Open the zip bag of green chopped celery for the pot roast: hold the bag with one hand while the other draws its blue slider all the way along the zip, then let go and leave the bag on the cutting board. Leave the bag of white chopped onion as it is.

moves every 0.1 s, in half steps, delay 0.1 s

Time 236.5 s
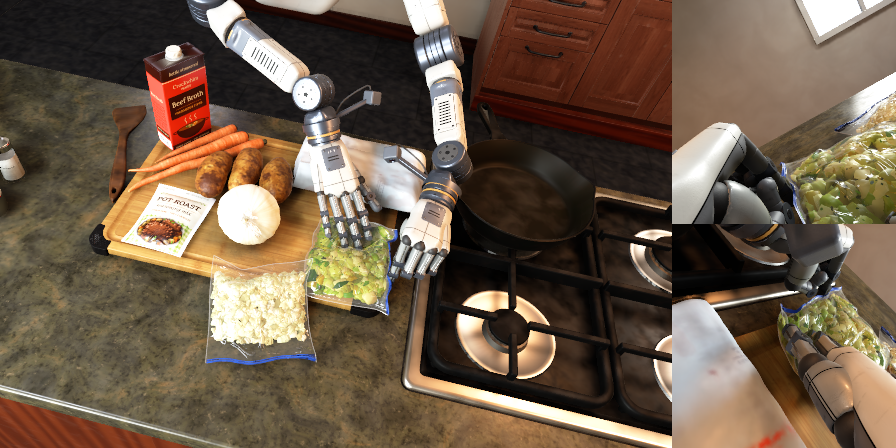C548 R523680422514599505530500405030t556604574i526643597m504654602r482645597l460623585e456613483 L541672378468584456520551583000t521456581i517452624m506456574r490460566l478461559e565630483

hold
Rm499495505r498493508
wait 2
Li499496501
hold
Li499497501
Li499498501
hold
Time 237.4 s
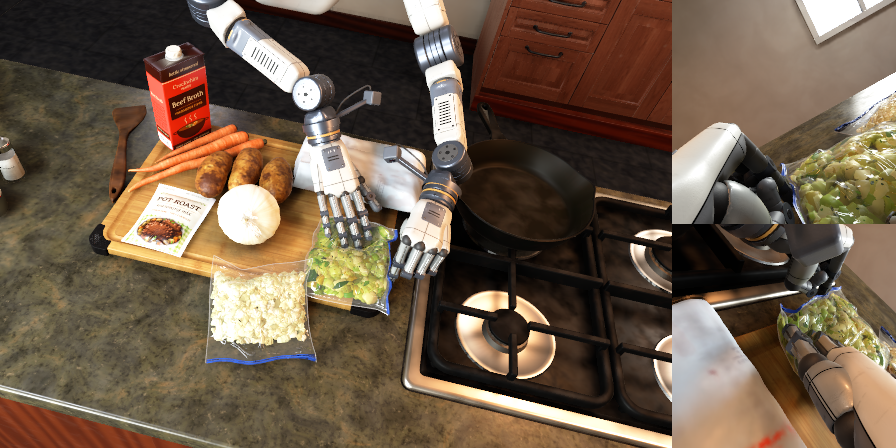C548 R523680422514599505530500405030t556604574i526643597m504654601r482645597l460623585e456613483 L541672378468584456520551583000t521456581i517452624m506456574r490460566l478461559e565630483

Rm499494506r499492508 Li500501500
hold
L500502498i500502499
Rr498492508 Li500500499
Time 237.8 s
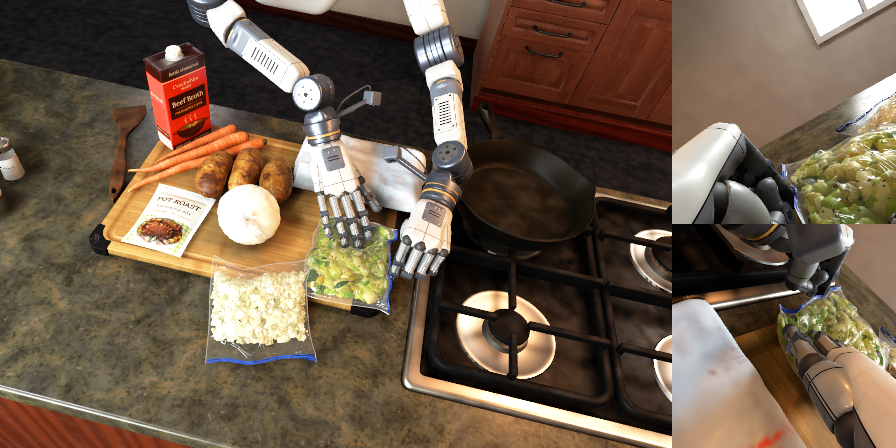C548 R523680422514599504530500405030t556604574i526643597m504653602r483645598l460623585e456613483 L541672378468584456520551583000t521456581i517454624m506456574r490460566l478461559e565630483

Li500499500
Li500499500
Li499497501
Li499498501
Li500503499
Li500501500
Rm500495506 Li501505498
hold
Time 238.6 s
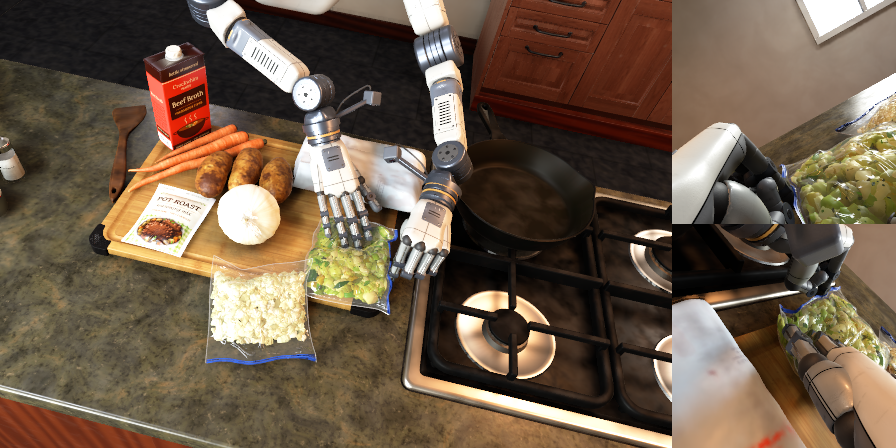C548 R523680422514599504530500405030t556604574i526643597m504653602r483645598l460623585e456613483 L541672378468584456520551583000t521456581i518456623m506456574r490460566l478461559e565630483

Rr497492508 Li501505498
hold
Rm499495506 Li500503498
hold
Li500502499
Rr497492507
Li500502499
Li500503499
hold
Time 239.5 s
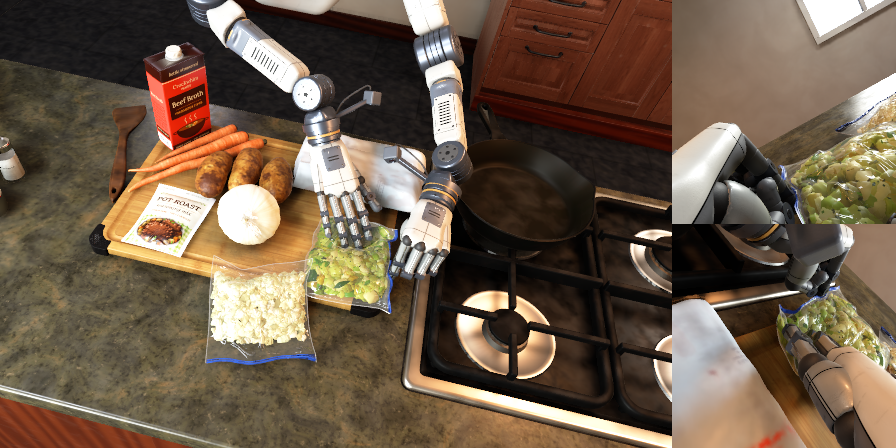C548 R523680422514599504530500405030t556604574i526643597m504654602r482645597l460623585e456613483 L541672378468584456520551583000t521456581i519460621m506456574r490460566l478461559e565630483

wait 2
Rm500494506r498493508
Li500501499
hold
Li500499500
Rr498492509
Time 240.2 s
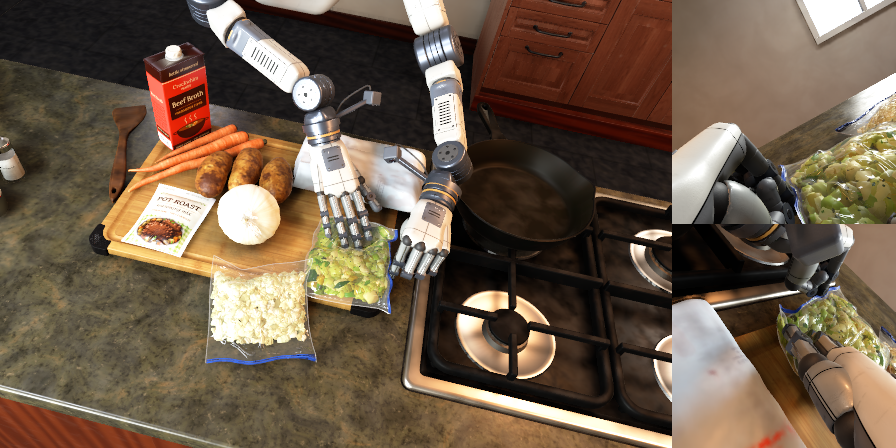C548 R523680422514599505530500405030t556604574i526643597m504654602r482645597l460623585e456613483 L541672378468584456520551583000t521456581i519460621m506456574r490460566l478461559e565630483

hold
hold
hold
Rr497492508
Rr497492507 Li500501500
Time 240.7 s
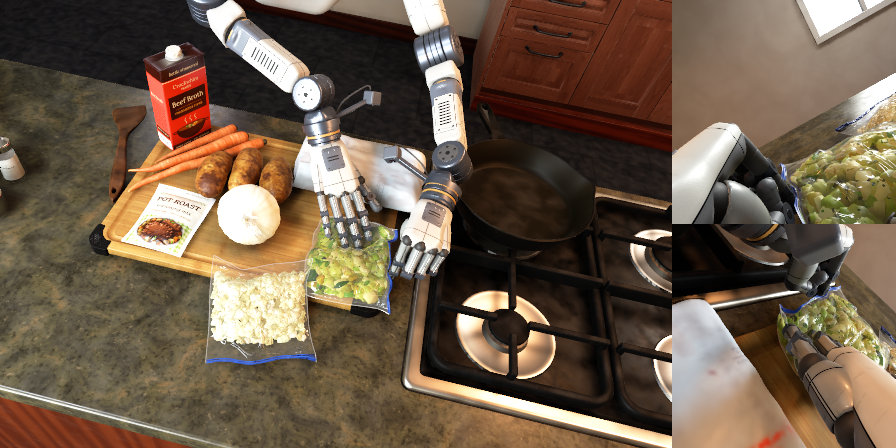C548 R523680422514599504530500405030t556604574i526643597m504653602r483645598l460623585e456613483 L541672378468584456520551583000t521456581i519459621m506456574r490460566l478461559e565630483

hold
hold
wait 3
Li500499500
hold
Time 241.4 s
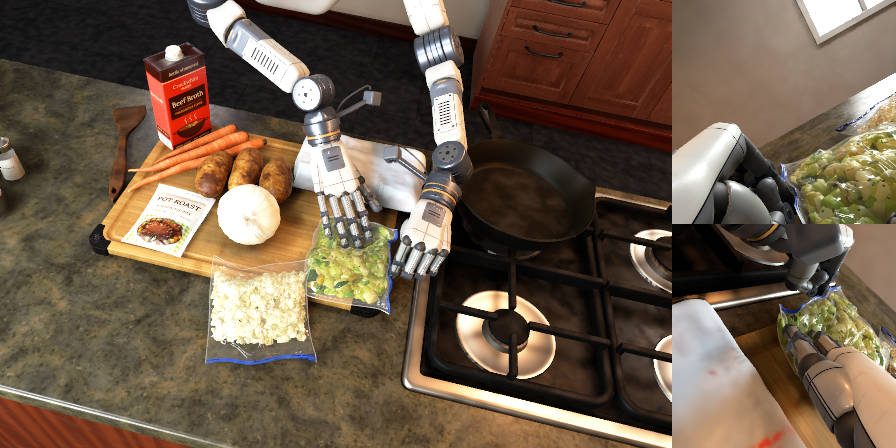C548 R523680422514599505530500405030t556604574i526643597m504653602r483645597l460623585e456613483 L541672378468584456520551583000t521456581i519460621m506456574r490460566l478461559e565630483

Rm500494506
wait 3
Rr497492508
Rm500494507 L498502494i500501500
L496502486500498500500
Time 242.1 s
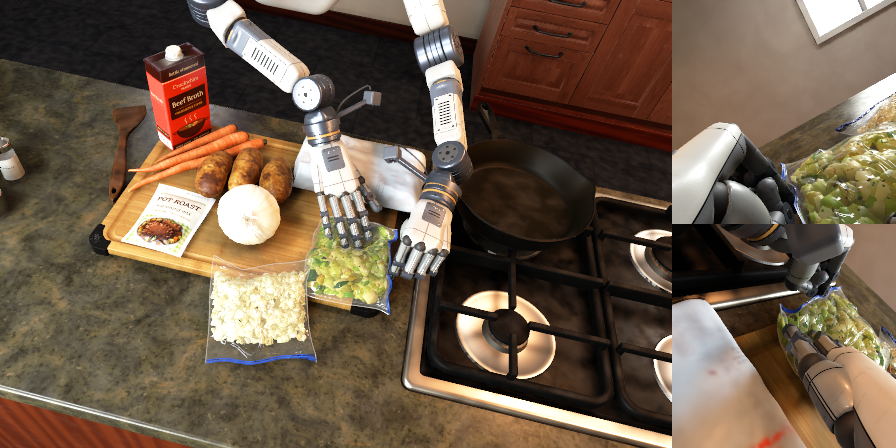C548 R523680422514599505530500405030t556604574i526643597m504654601r483645597l460623585e456613483 L541672378468584456520551584000t521456581i519459621m506456574r490460566l478461559e564630483

L493500480500494500500
L493500478500494500500
Rm500493507 L493500480500494500500
L496500486i499497501
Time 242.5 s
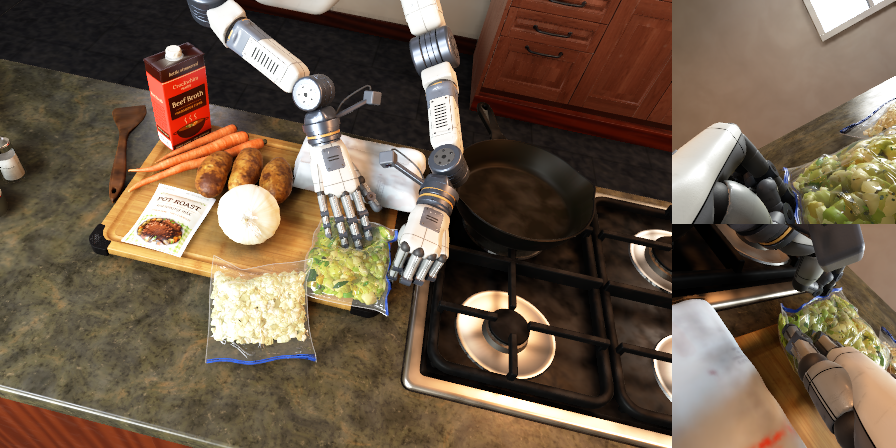C548 R523680422514599505530500405030t556604574i526643597m504654602r483645597l460623585e456613483 L540672374470584455517551584000t521457580i519464619m506456574r490460566l478461559e561629480

hold
Rr496492509 Li499495502
Li498493504
Li498491504
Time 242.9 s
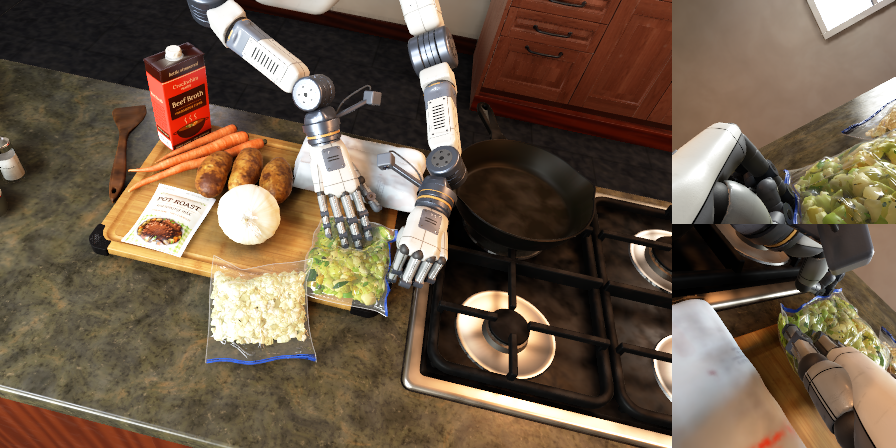C548 R523680422514599505530500405030t556604574i526643597m504653602r482645597l460623585e456613483 L540672374470584455516551584000t521456581i520465618m506456574r490460566l478461559e561629479

hold
Rr497492508 Li498492503
Rr497492507 Li498491504
hold
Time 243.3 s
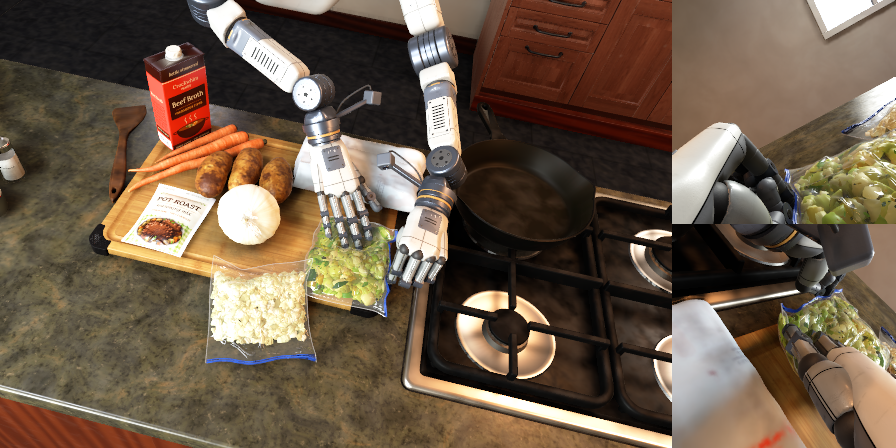C548 R523680422514599505530500405030t556604574i526643597m504653602r482645598l460623585e456613483 L540672374470584455516551584000t521456581i519462619m506456574r490460566l478461559e561629479

Li498493504
hold
Rr497492508
L500498494
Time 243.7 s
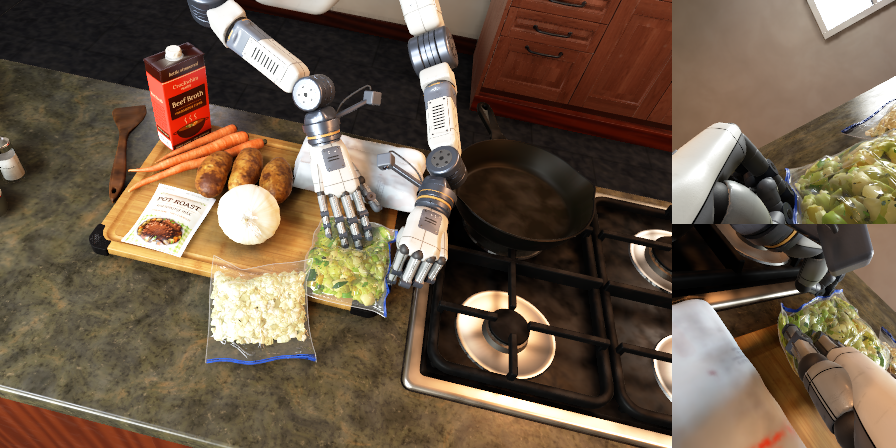C548 R523680422514599505530500405030t556604574i526643597m504653602r482645597l460623585e457613483 L540672374470584455516551584000t521456581i519461620m506456574r490460566l478461559e561629479

Rm500493508
hold
Rm500493508 Li498493503
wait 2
Li498493503
Rm500493507
Li498493503
